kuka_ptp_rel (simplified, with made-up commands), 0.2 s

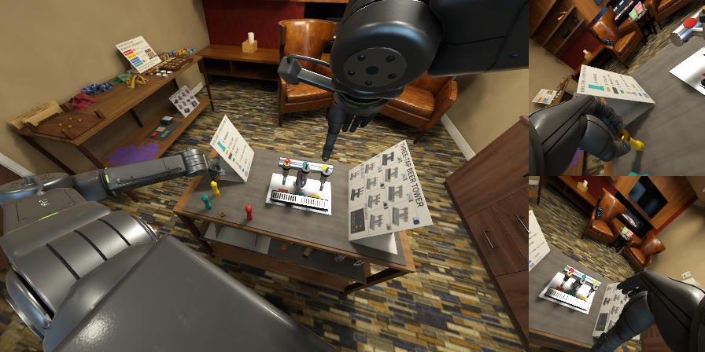R joints 149 9 -111 110 106 -67 94, 408 57 570, 0 0 -100, 100 0 0, 81, tips 13 -10 103, 18 89 104, 3 90 105, -11 90 102, -24 88 86. L joints -22 74 -1 118 30 -60 68, 420 433 225, -1 1 -100, -89 -45 0, 15, tips 12 -22 105, 20 -49 106, 5 -50 105, -8 -35 47, -18 -35 43. Torso joints 929. Base. Camera 119 41 775, 56 32 -77, 49 -87 0

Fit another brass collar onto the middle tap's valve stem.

R: PTP_REL {A1 0.06, A2 -0.02, A3 0.05, A4 0.05, A5 0.03, A6 -0.03, A7 0.06}
L: PTP_REL {A1 15.91, A2 -4.33, A3 -9.51, A4 -0.35, A5 4.25, A6 -3.05, A7 -11.85}
L: GRIP(0.6)
